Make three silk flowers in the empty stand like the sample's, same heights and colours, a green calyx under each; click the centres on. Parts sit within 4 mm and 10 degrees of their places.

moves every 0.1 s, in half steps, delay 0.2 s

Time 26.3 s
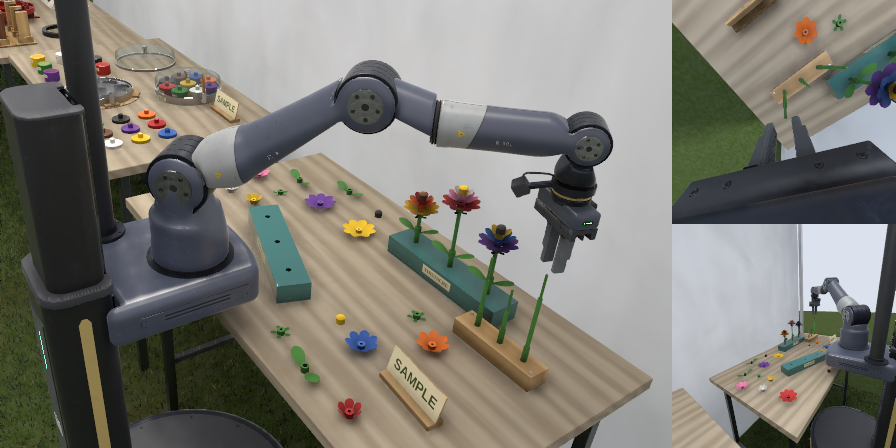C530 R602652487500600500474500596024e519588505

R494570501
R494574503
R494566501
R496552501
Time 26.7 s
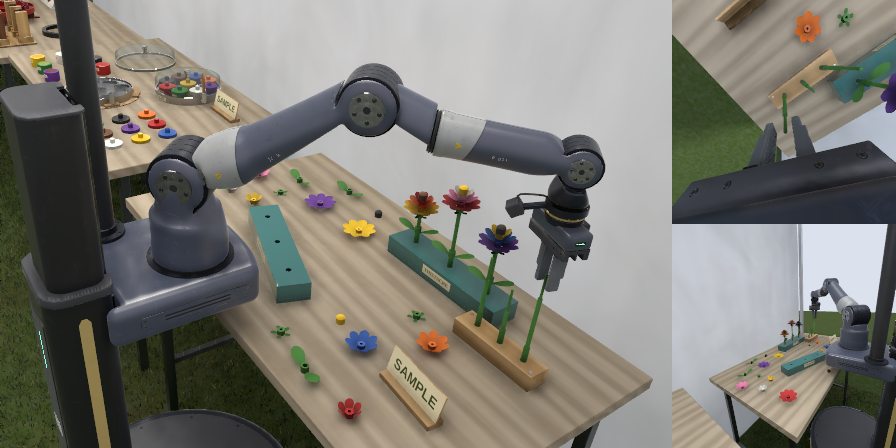C530 R601666488500600500474500597024e520590505

R496532501
R498518502
R498508502
hold
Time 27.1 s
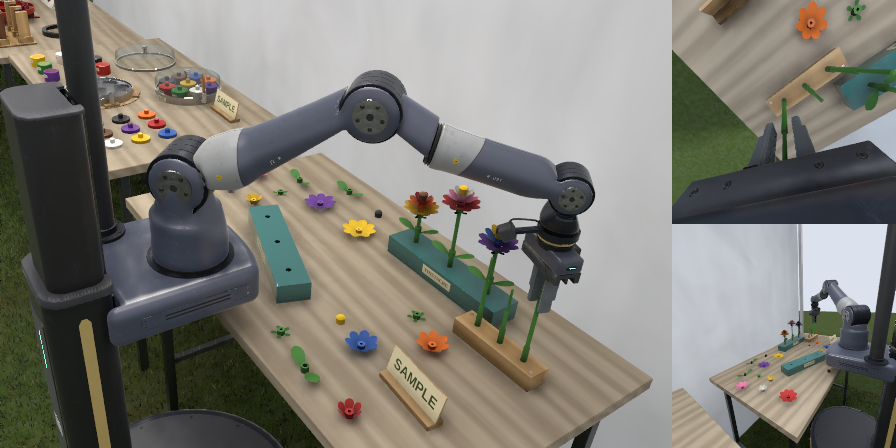C530 R601675488500600500474500597024e522592505

hold
R498498500500500500495
hold
hold
R498498500500500500495
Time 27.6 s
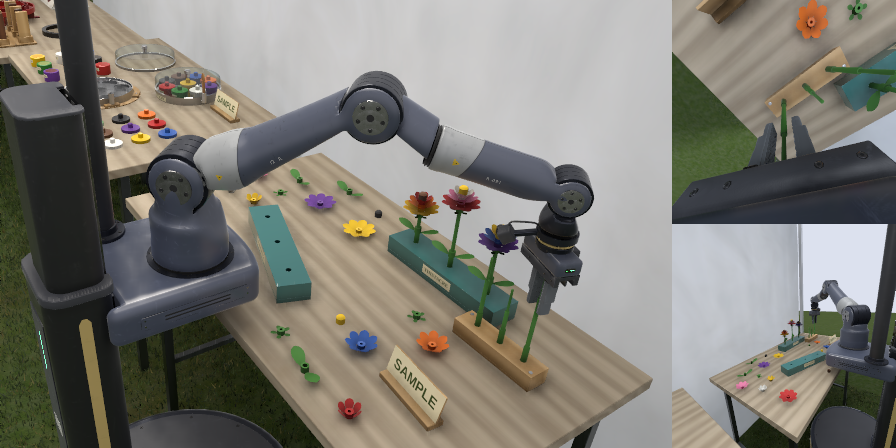C530 R601675488500600500474500597020e522592505

hold
R498498500500500500495
hold
R498498500500500500497
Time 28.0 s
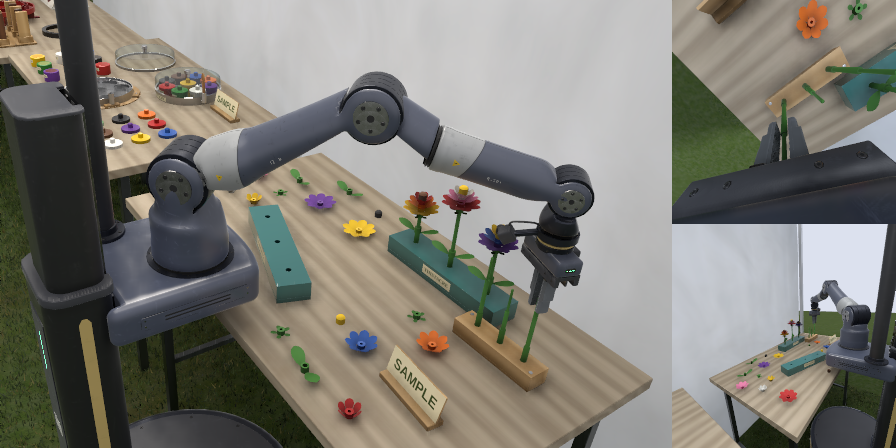C530 R601675488500600500474500597010e522592505

hold
hold
hold
hold
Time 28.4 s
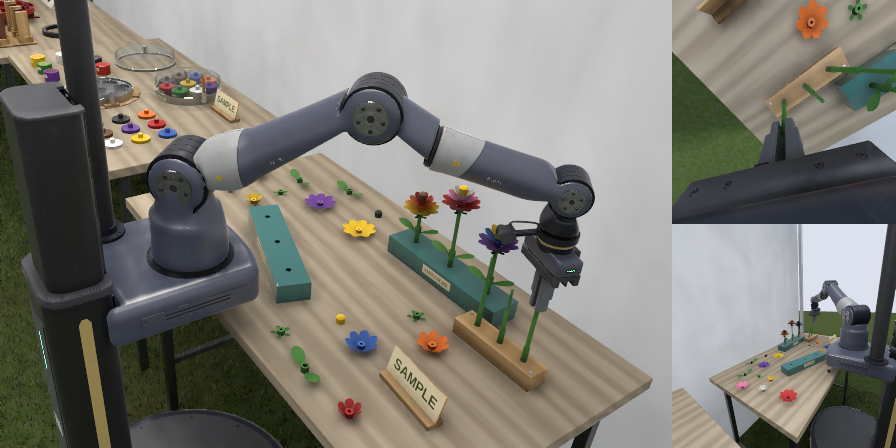C530 R601675488499600500474500597007e522592505

R498474500
R496448501
R494438501
R485444504500498500500
R460460513500496500500
R432474525500494500500
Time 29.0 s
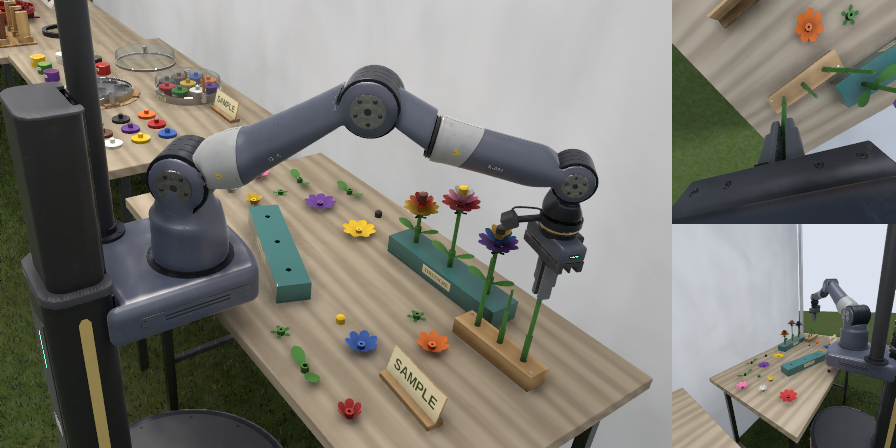C530 R601666488500600500474500597007e519587506

R411486534500494500500
R402494539500492500500
R399500543500490500500
R399502545500490500500
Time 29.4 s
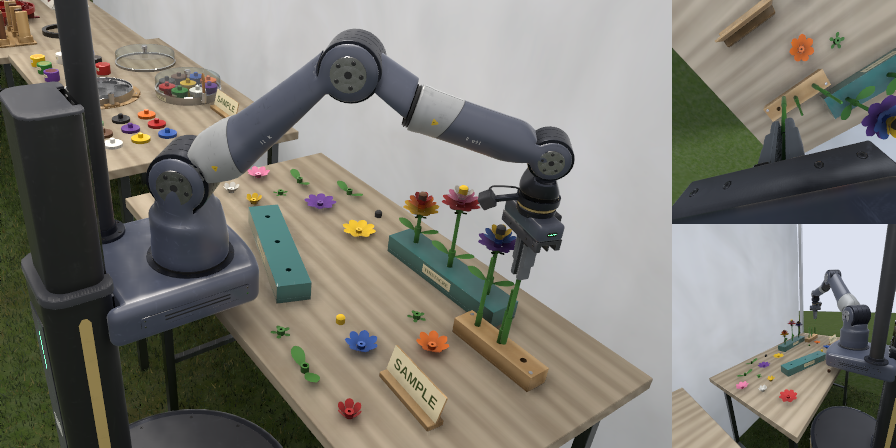C530 R586661494500600500470500595007e506570510

R401504547500490500500
R401502549502490502500
R402502549502490502500
R404502554500490502500
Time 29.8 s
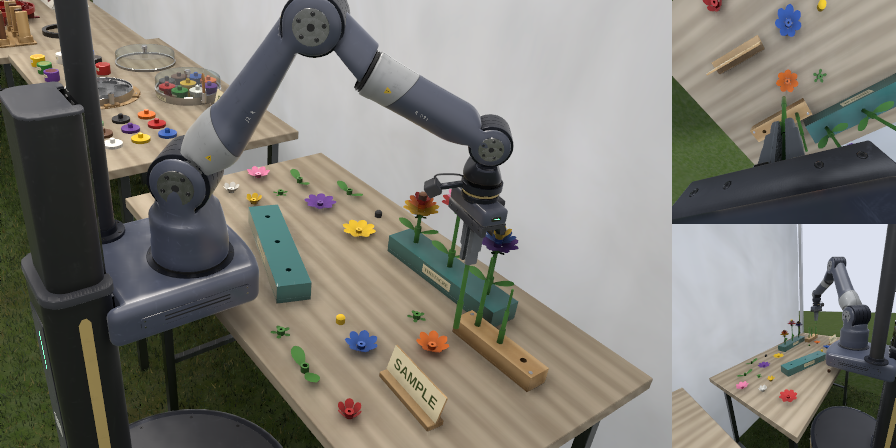C530 R565662505501600500463501593007e491557515

R404500556500490500500
R408500556500490500500
R410498556500488502500
R409498558502488502500
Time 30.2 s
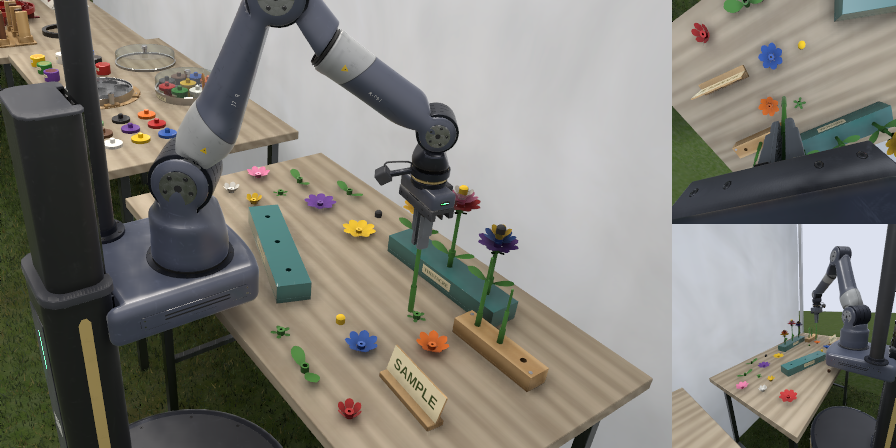C530 R545662517501600500456500590007e477550521

R413496559502490500500
R415494561500490500500
R414492565500488502500
R416492567502488502500
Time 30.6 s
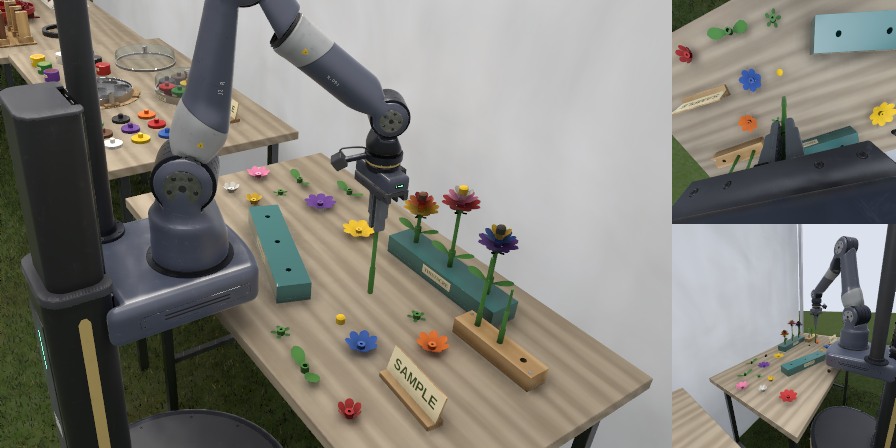C530 R526661531501600500448501586007e462545524

R418490570502490502500
R422488568502490500500
R424486572502490500500
R425484575502492502500
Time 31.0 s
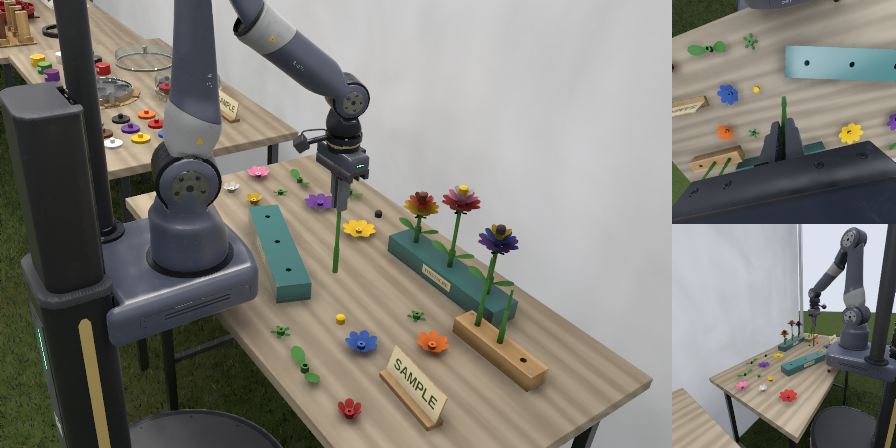C530 R509660546500600500441501581007e449543524

R427482579502492502500
R433482578502492502500
R437484580502492502500
R445488575502494502500
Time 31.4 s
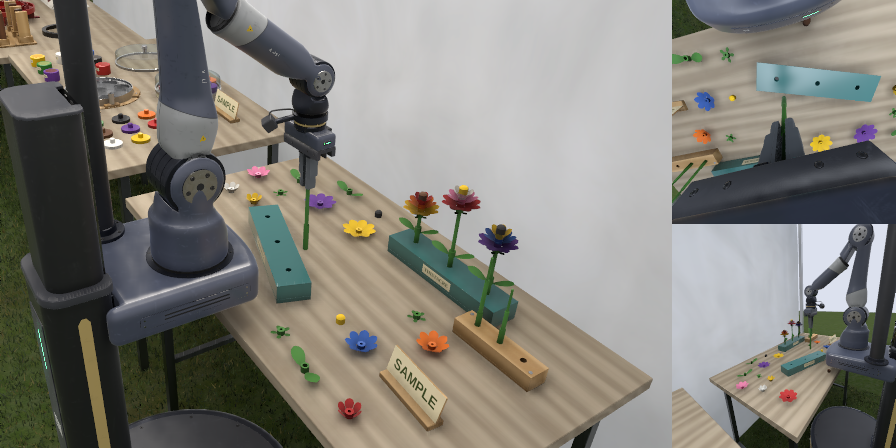C530 R493656563501600500436501577007e443543522

R459498561
R476506541
R491506521
hold
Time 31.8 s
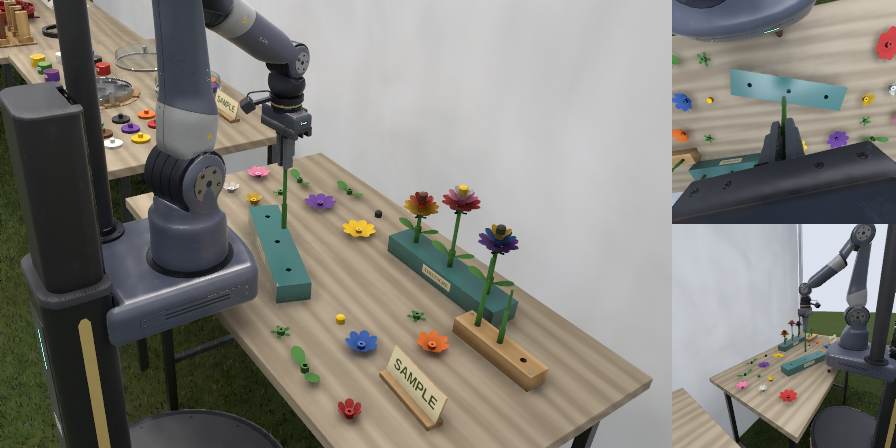C530 R483655578500600500433500575007e445543525

hold
hold
hold
hold
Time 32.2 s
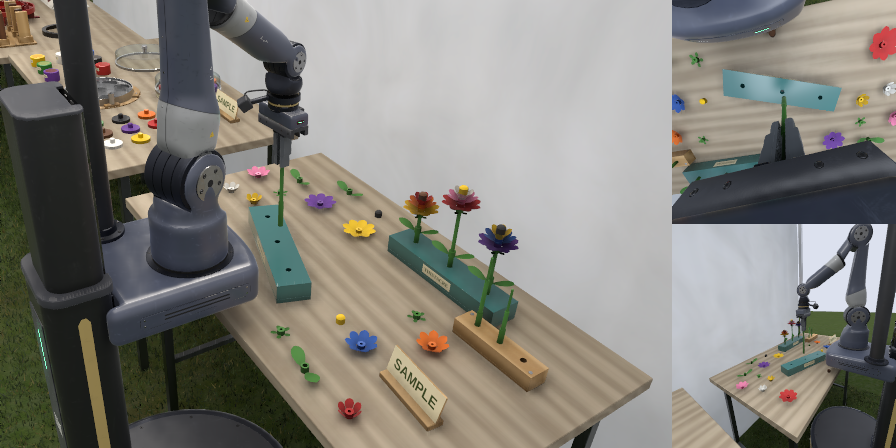C530 R482656579500600500433499575007e445543525

R504502499
hold
hold
hold
R497514494
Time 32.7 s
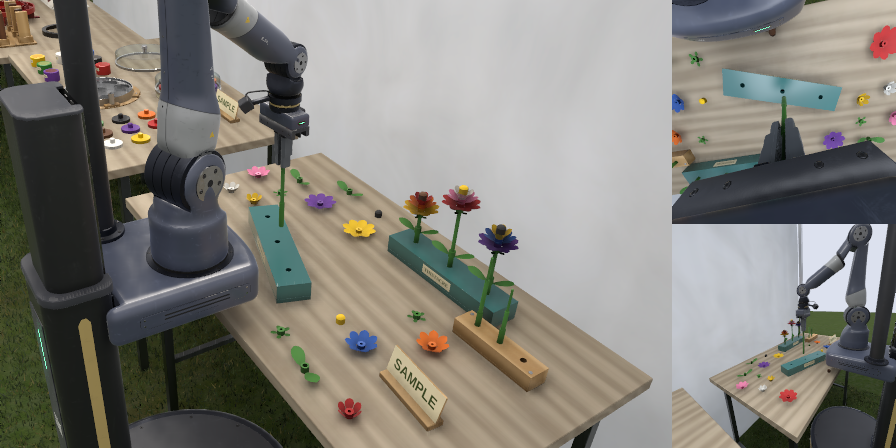C530 R483656579500600500433499575007e446543526

R492530487
R492534487
R495530491
R497524495
R498520498
